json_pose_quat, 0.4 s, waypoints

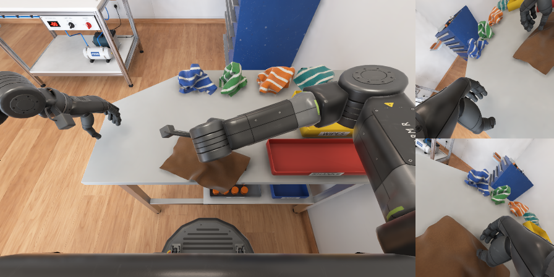R 382 -12 54, 1 0 -100, 98 -21 1, 20, tips 15 28 125, 21 63 126, 4 64 125, -13 64 121, -28 65 109. L 412 310 95, -6 5 -100, -82 56 8, 52, tips 15 -14 125, 21 -81 126, 4 -80 126, -13 -80 122, -27 -82 109. Base. Head 0 55. Camera 89 3 554, 53 0 -85, 0 -100 0
{"right": {"position": [0.382, -0.012, 0.054], "rotation": [0.006, 0.777, 0.629, 0.003], "gripper": 0.020, "thumb": [0.015, 0.028, 0.125], "index": [0.021, 0.063, 0.126], "middle": [0.004, 0.064, 0.125], "ring": [-0.013, 0.064, 0.121], "little": [-0.028, 0.065, 0.109]}, "left": {"position": [0.412, 0.310, 0.095], "rotation": [0.017, 0.466, -0.884, -0.037], "gripper": 0.052, "thumb": [0.015, -0.014, 0.125], "index": [0.021, -0.081, 0.126], "middle": [0.004, -0.080, 0.126], "ring": [-0.013, -0.080, 0.122], "little": [-0.027, -0.082, 0.109]}, "base": [0.000, 0.000, 0.000], "head": [0.001, 0.960]}

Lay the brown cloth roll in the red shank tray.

{"right": {"position": [0.364, -0.098, 0.074], "rotation": [0.000, 0.710, 0.704, -0.001], "gripper": 0.071, "thumb": [0.015, 0.003, 0.124], "index": [0.021, 0.090, 0.125], "middle": [0.004, 0.090, 0.126], "ring": [-0.013, 0.090, 0.121], "little": [-0.027, 0.092, 0.108]}, "left": {"position": [0.400, 0.160, 0.078], "rotation": [0.004, 0.514, -0.858, -0.006], "gripper": 0.071, "thumb": [0.015, -0.004, 0.125], "index": [0.021, -0.090, 0.126], "middle": [0.004, -0.090, 0.126], "ring": [-0.013, -0.091, 0.121], "little": [-0.028, -0.092, 0.108]}, "head": [0.002, 0.959]}
